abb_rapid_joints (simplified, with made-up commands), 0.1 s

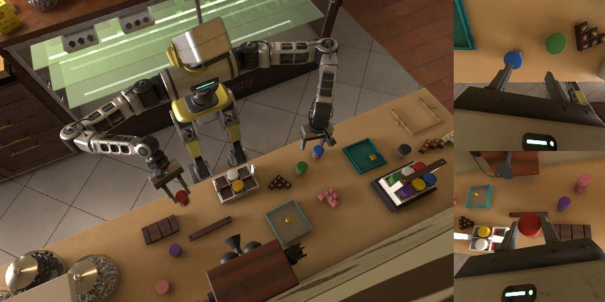R joints 100 75 -89 132 -115 63 49, 462 -240 206, 70 17 -69, 24 -97 0, 44. L joints 102 65 -100 104 -87 86 26, 447 315 120, 8 -2 -100, -22 -97 0, 68. Torso joints 426. Base. Camera 852 -161 1165, -45 13 -89, 39 92 -7
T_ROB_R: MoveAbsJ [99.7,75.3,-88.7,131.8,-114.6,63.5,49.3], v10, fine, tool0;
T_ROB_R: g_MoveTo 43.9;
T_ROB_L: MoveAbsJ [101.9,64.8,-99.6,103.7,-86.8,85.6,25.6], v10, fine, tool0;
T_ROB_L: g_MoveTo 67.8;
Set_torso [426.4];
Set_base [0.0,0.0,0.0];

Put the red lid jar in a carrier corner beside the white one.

T_ROB_R: MoveAbsJ [102.0,72.0,-88.6,131.6,-108.5,60.9,42.9], v300, fine, tool0;
T_ROB_R: g_MoveTo 34.1;
T_ROB_L: MoveAbsJ [101.4,64.6,-100.5,96.4,-85.2,88.5,16.8], v300, fine, tool0;
